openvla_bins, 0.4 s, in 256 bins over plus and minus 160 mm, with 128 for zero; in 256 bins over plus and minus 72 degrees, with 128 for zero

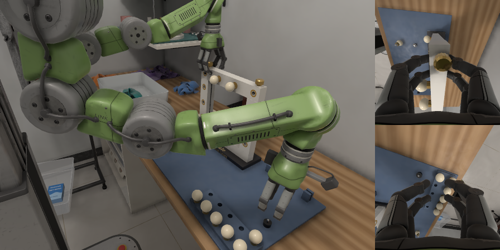R 209 191 559, -9 86 50, -61 35 -71, 27, tips 18 -21 146, 18 22 146, -18 22 146, -18 -22 146. L 100 -228 973, 2 86 52, 83 -31 47, 26, tips 19 23 144, 18 -20 143, -18 -19 143, -18 23 144. Base. Camera 1391, 2 -87 -50

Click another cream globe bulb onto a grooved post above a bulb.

121 148 140 132 82 113 47 128 125 130 128 132 130 128 132 130 128 125 130 128 128 128 128 128 128 24 128 128 128 128 128 128 128 128 128 128 128 128 128 128 128
